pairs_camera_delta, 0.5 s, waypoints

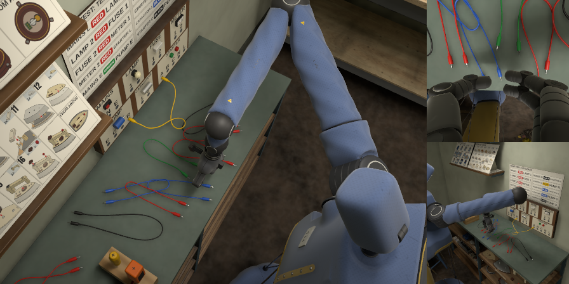R -30 121 1518, -15 47 87, 53 -71 47, 22, tips 0 -23 159, 15 22 160, -15 21 160. Base. Camera 1489, 7 -48 -87

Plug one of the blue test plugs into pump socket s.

position x=+22 y=+63 z=-5 rotation rx=+2.2 ry=-8.2 rz=-22.9 grip=+1 thumb thumb_x=+0 thumb_y=+0 thumb_z=+0 index index_x=+0 index_y=+1 index_z=+0 middle middle_x=+0 middle_y=+0 middle_z=+0 | base forward=+0 left=+0 turn_left=+0.0
